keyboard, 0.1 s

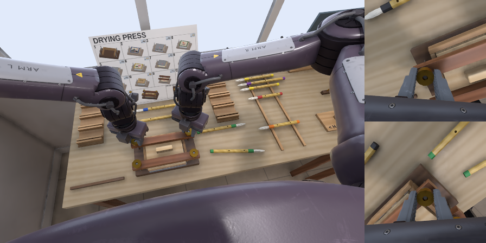R 24 579 303, 0 100 0, 88 0 -47, 27. L -168 580 265, 0 100 0, 96 0 -28, 28. Base. Head -12 59. Camera 1455, 0 86 51, 100 0 0

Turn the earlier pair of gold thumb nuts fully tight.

R> e12 x9 L> e12 x9
